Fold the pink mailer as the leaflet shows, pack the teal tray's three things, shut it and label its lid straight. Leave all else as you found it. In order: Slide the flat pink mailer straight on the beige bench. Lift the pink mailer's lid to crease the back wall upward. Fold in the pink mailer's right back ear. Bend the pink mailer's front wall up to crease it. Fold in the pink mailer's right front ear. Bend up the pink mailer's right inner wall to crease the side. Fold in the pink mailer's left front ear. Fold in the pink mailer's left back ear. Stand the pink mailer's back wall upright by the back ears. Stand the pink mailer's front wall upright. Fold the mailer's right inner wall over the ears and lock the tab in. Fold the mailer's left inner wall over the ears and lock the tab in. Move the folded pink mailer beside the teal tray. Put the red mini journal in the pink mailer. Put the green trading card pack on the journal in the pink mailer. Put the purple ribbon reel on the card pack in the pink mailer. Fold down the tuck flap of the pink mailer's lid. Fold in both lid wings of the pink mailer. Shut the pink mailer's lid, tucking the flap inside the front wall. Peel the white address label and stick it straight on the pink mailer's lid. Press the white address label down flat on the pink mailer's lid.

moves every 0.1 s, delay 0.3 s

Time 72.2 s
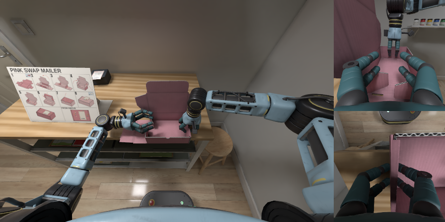C550 R525627324500600504400500502003t519498627i519516628m481517628r481498628e592556289 L476612327600500506506500400043t519530631i519470631m481470631r481530631e412613248 E500550

Lm500498500
Rt500517490i500475488m500474487r500527480 Lr500502501
Rt500506497i500491497m500490497r500510495 Lr500502500
Rt500499500i500501500m500501500r500499500
Rt500497500i500503500m500503500r500497500
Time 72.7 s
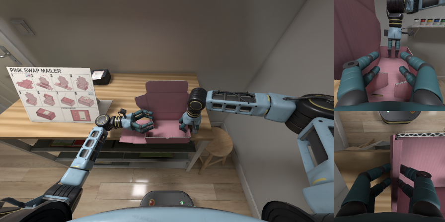C550 R525627324500600504400500502003t519498628i519517628m481517628r481498628e592556289 L476612327600500506506500400043t519530631i519470631m481470630r481531632e412613248 E500550

Rt500495500i500505500m500505500r500495500 Lm500499501r500502500
Rt500478501i500517501m500517501r500478500 Lr500502500
Rt500474502i500515502m500514502r500474501
Rt500481502i500509502m500508502r500480501 Lm500498501
Rt500494501i500499501m500499501r500491501
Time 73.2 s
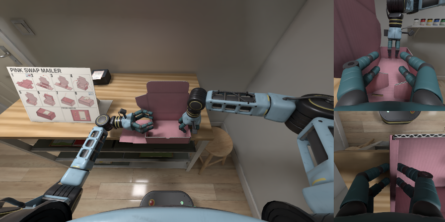C550 R525627324500600504400500502018t519489629i519523629m481523629r481490629e592556289 L476612327600500506506500400043t519530631i519470631m481470631r481530631e412613248 E500550

Ri500495501m500495501r500499501
Rm500496500
hold
R500497500
R499482500e501489500
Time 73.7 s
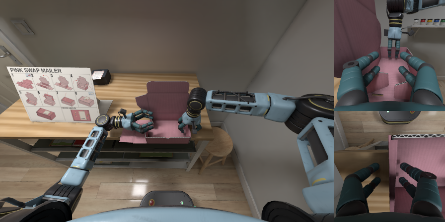C550 R525627324500600504400500502040t519472631i519529631m481529631r481472631e592556289 L476612327600500506506500400043t519530631i519470631m481470631r481530631e412613248 E500550

R499466500e502481500 Lr500501499
R500457500e503479499
R504458499
R514471499
R522486500
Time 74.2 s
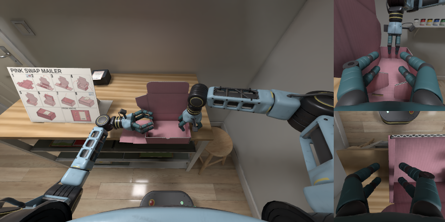C550 R525618324500600504400500502039t519472631i519528631m481528631r481472631e593551289 L476613327600500506506500400043t519530631i519470631m481470631r481529631e412613248 E500550

R520499500 Lr500504501
R512505500
R504508500 Lm500499500
R500508500
R499508500
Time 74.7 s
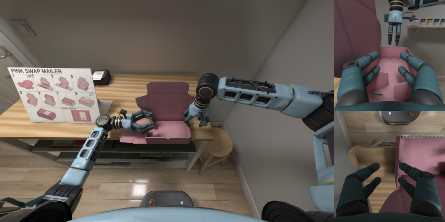C550 R531612324499600504400499502039t519472631i519528631m481528631r481472631e598549285 L476613327600500506506500400043t519530631i519470631m481470631r481529631e412613248 E500550

R500507500
R501506500
R501506500 Lm500498500
Ri500502501
Lm500498500
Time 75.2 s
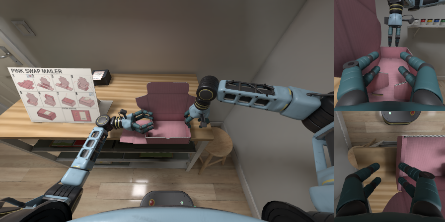C550 R532614325499600504400499502038t519472631i519527630m481528631r481472631e598550286 L476613327600500506506500400043t519530631i519470631m481471631r481529631e412613248 E500550

Lm500498500
Lr500504501
R501501499 L501502500
R501494499i500503502 L500497501500501500500m500497500
R490489500502500498500t500512500i500490501m500488500r500512500 L500491501r500504500
R470486501504500499500i500489500 L498485500
R452487500505500499500t500511500i500487500m500488500r500511500e467491522 L487484496505500504500t500496499i500505499m500504499r500494498
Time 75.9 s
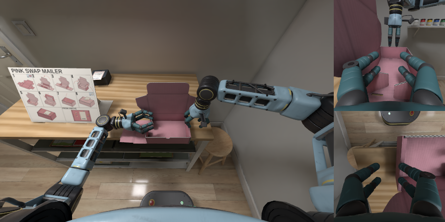C550 R532614325498600503400498502038t519472631i519527630m481528631r481472631e598551286 L476613327600500506506500400043t519530631i519470631m481471631r481530632e412613248 E500550

R443489500506500500500t500507498i500487496m500489497r500512496 L468490491512498510500t500487497i500520495m500521495r500478495
R448499500505500500500t500502500i500496500m500497500r500503500 L452497488518497516500t500496500i500504500m500504500r500495500
R463514500t500508497i500488495m500488495r500513495 L444501486522496519500t500496499i500506499m500505499r500494499
R478528499t500498501i500502501m500502501r500498501 L443502485523497521500t500504501i500493502m500494502r500505502
R487535499t500506498i500491497m500491497r500509497 L444502485523497521500
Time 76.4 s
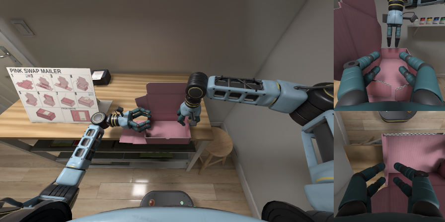C550 R517609325500600509400500502011t519486630i519514630m481514630r481487630e585547292 L470609325600506507507508401027t519523630i519479630m481479629r481522630e406610244 E500550

R492540499t500496502i500505503m500505503r500494503 L452504485525502520500
R496543498r500495502 L464509484528511519500
R499539499 L476513483530520519500r500501500
R501528499i500504501e497511500 L482516482530525519500
R501518499i500502500m500502500e498506500 L485516482531528519500
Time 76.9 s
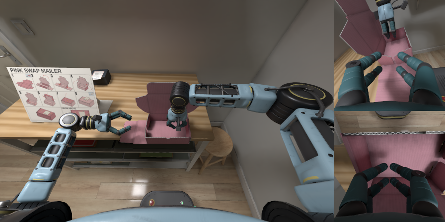C550 R508622325500599510400500502005t519488630i519509630m481509629r481491629e579555296 L447610320594530517502543410034t519525631i519475631m481475631r481525631e395604235 E500550

R501512498e499503500 L486515481531528518500
R501510498 L486515481531528518500
L486516482530527519500
L486516483530527519500
L486516482530528519500
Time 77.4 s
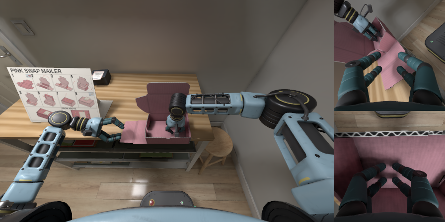C550 R508631326500599510400500502012t518485631i519514631m481514631r481486631e578557296 L439617313586550503459572444034t519525631i519475631m481475631r481525631e390601236 E500550

Rt500501500i500498500m500496499r500504499 L490522485525523516500
Rt500504499i500493498m500491497r500509497 L498534491516514510500
Rt500508498i500488496m500487495r500513495 L507536497
Rt500508497i500488495m500489495r500511495 L514527501
Ri500492497m500493497r500506497 L521512502
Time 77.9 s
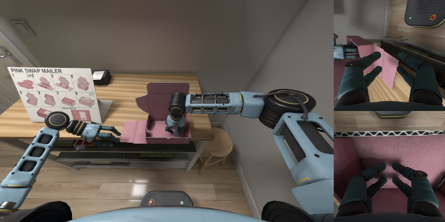C550 R507631326500600510400500502012t518485630i519513630m481513631r481487631e578557297 L433626306571571499429571497034t519525631i519475631m481475631r481525631e387598231 E500550

Rt501497503i500509504m500508503r500492503 L527502502500500500500
Rt501493505 L525497501
Rt501491506i500511505 L517497500
Rt500491505i500511504
Rt500490505i500512504
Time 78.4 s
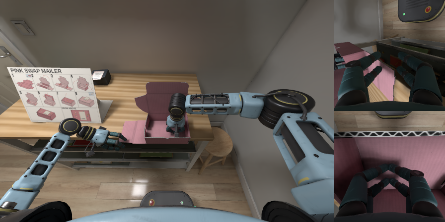C550 R507631326500600510400500501000t518491628i519505627m481509629r481492629e578558296 L440634306569572499428569501034t519525631i519475631m481475631r481525631e390601232 E500550

Rt500488505i500512504r500499500
R501500500500500500500t500487505i500513504
Rt500487505
Rt500487504i500511503
Rt500489503
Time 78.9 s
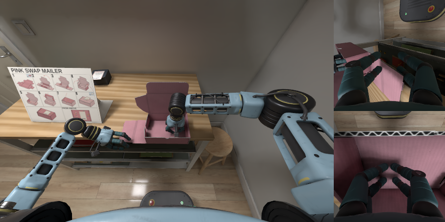C550 R507631326500600510400500501004t519490630i519510630m481514631r481486631e578557297 L443634306569572499428569501034t519525631i519475631m481475631r481525631e391601232 E500550

Rt500490502
R502504499i500503501
R502509498502500500500i500501500
R502512497t500494501i500499500 L501500499
R502513497502500500500t500496501i500499500
